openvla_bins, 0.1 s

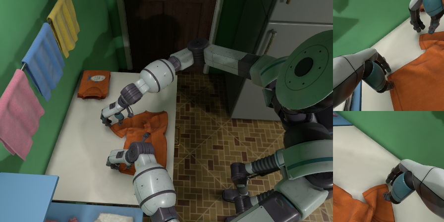R -286 66 1349, -1 59 81, -100 0 -1, 33, tips 22 32 153, 30 85 155, 6 85 154. L -217 266 1211, -1 59 81, 99 12 -8, 32, tips 22 -31 153, 30 -84 154, 6 -84 154. Base. Camera 1963, 1 -59 -81

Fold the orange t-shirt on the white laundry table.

128 130 130 128 128 128 69 128 128 128 128 128 128 128 128 128 127 129 130 128 128 128 69 128 128 128 128 128 128 128 128 128 128 128 128
